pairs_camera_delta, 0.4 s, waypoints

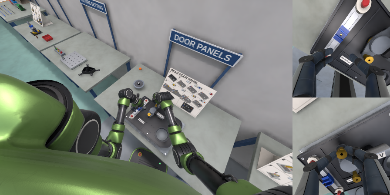R 91 68 923, 2 54 84, 49 73 -48, 17, tips 0 -18 145, 12 17 146, -12 15 146. L -63 103 874, 0 53 85, 99 10 -6, 40, tips 0 29 146, 12 -28 147, -12 -29 147. Base. Camera 930, 0 -53 -85

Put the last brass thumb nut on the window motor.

R: position x=+1 y=-2 z=-2 rotation rx=-0.1 ry=-0.5 rz=-1.2 grip=+7 thumb thumb_x=+0 thumb_y=-4 thumb_z=+1 index index_x=+0 index_y=+4 index_z=+1 middle middle_x=+0 middle_y=+4 middle_z=+0 | L: position x=+0 y=+0 z=+0 index index_x=+0 index_y=+0 index_z=+0 middle middle_x=+0 middle_y=+0 middle_z=+0 | base forward=+0 left=+0 turn_left=+0.0
